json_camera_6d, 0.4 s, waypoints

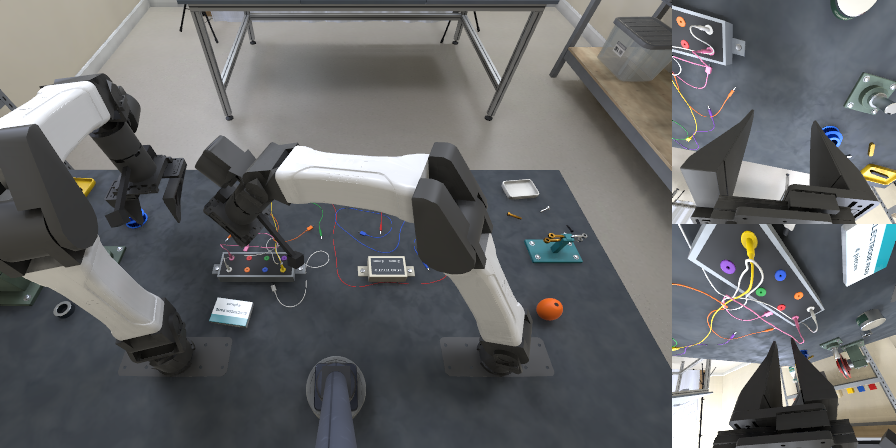R -186 34 653, -53 33 78, -44 67 -59, 19. L -360 -11 648, 5 58 81, -100 6 2, 75. Head 0 54. Camera 635, 0 -58 -81
{"right": {"position": [-0.186, 0.034, 0.653], "rotation": [0.719, 0.661, 0.214, -0.444, 0.674, -0.591], "gripper": 0.019}, "left": {"position": [-0.360, -0.011, 0.648], "rotation": [0.040, 0.812, -0.582, -0.998, 0.060, 0.016], "gripper": 0.075}, "head": [0.001, 0.951]}

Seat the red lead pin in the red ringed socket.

{"right": {"position": [-0.095, 0.005, 0.675], "rotation": [0.573, 0.792, -0.210, -0.738, 0.389, -0.551], "gripper": 0.019}, "left": {"position": [-0.360, -0.011, 0.649], "rotation": [0.039, 0.812, -0.582, -0.998, 0.060, 0.017], "gripper": 0.075}, "head": [0.002, 0.951]}
